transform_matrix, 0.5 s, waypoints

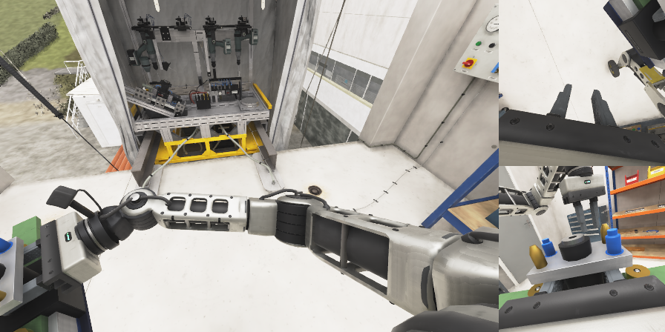R 320 276 956, -37 93 -3, 93 37 -1, 53. L 292 436 977, -1 0 -100, -62 -79 1, 36. Base. Head -20 40. Camera 122 -27 1255, 72 -26 -65, -34 -94 0
right matrix: -0.001 0.930 -0.367 0.320 0.028 0.367 0.930 0.276 1.000 -0.009 -0.026 0.956; gripper: 0.053
left matrix: 0.787 -0.617 -0.010 0.292 -0.617 -0.787 -0.002 0.436 -0.006 0.008 -1.000 0.977; gripper: 0.036
base: 0.000 0.000 0.000
head: -0.350 0.701

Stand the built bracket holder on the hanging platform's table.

right matrix: -0.001 0.930 -0.368 0.320 0.015 0.368 0.930 0.276 1.000 -0.005 -0.015 0.970; gripper: 0.043
left matrix: 0.787 -0.617 -0.008 0.290 -0.617 -0.787 0.000 0.435 -0.006 0.005 -1.000 0.979
base: 0.161 -0.002 -0.018
